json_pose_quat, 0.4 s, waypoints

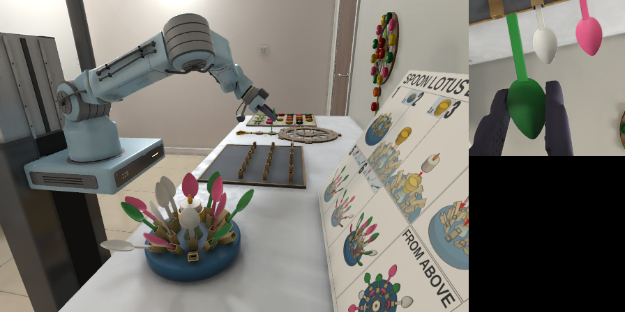R 601 225 144, 76 -1 -65, 1 100 0, 31. Camera 663 -674 315, -21 92 -33, 98 21 -4
{"arm": {"position": [0.601, 0.225, 0.144], "rotation": [0.419, 0.006, 0.908, -0.001], "gripper": 0.031}}

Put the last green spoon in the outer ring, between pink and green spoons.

{"arm": {"position": [0.595, 0.080, 0.177], "rotation": [0.409, 0.104, 0.906, -0.044]}}
